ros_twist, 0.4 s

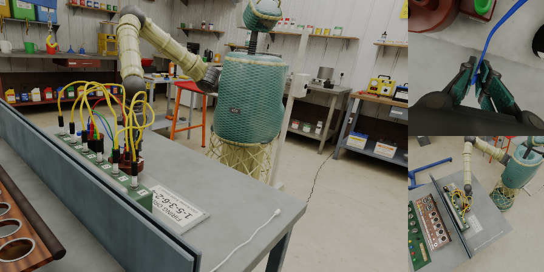R 739 -221 55, 0 0 -100, -30 -95 0, 10. Base. Camera 1484 376 467, -87 -36 -34, -42 90 11

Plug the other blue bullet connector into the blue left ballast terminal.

twist: {linear: {x: -0.010, y: -0.007, z: 0.037}, angular: {x: -0.04, y: -0.12, z: -0.04}}
gripper: {position: 0.000}
cmd_vel: {linear: {x: 0.000, y: 0.000}, angular: {z: 0.000}}
